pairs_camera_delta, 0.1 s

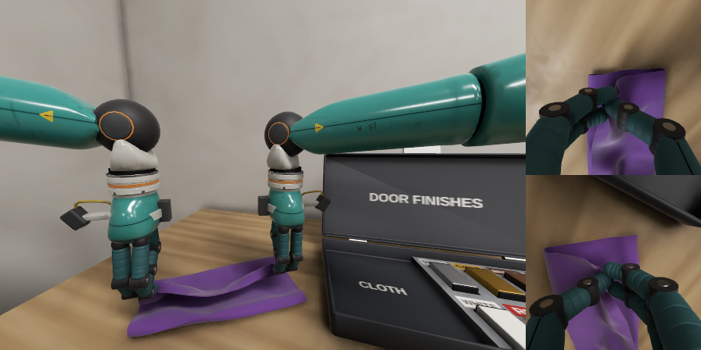R 36 166 323, -1 99 16, 22 16 -96, 0, tips 0 -11 145, 12 -2 146, -12 1 146. L -181 169 274, -1 98 17, -23 -17 96, 0, tips 0 0 143, 12 -5 146, -12 -12 143. Base. Camera 266, 0 -99 -14

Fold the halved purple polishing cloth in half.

R: position x=+13 y=+18 z=-9 rotation rx=-7.2 ry=-0.3 rz=-1.8 thumb thumb_x=+0 thumb_y=+30 thumb_z=-19 index index_x=+0 index_y=-22 index_z=-14 middle middle_x=+0 middle_y=-25 middle_z=-15 | L: position x=+11 y=+24 z=-10 rotation rx=-6.7 ry=-0.2 rz=-1.8 thumb thumb_x=+0 thumb_y=-23 thumb_z=-16 index index_x=+0 index_y=+24 index_z=-13 middle middle_x=+0 middle_y=+10 middle_z=-4
